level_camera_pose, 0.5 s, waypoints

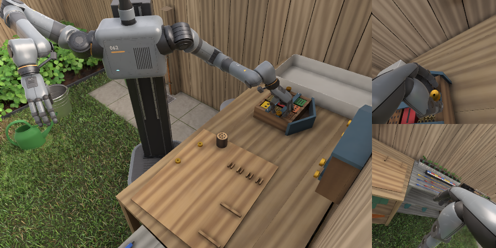R -519 593 728, 1 100 0, 37 -1 -93, 96, tips 17 -13 122, 29 106 123, 6 107 125, -18 107 121. L 401 846 960, -2 100 -1, -92 -2 38, 33, tips 17 -22 123, 26 -71 124, 6 -71 124, -13 -40 67. Base. Camera 946, -4 68 73, 100 5 0
R370648432501600500537499407096t500500500i500500500m500500500r500500500 L600712490498600499408498538033t500500500i500500500m500500500r500500500 B500500500

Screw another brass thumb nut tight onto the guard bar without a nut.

R371648432500600499537499407096 L601711490500600500414500449033
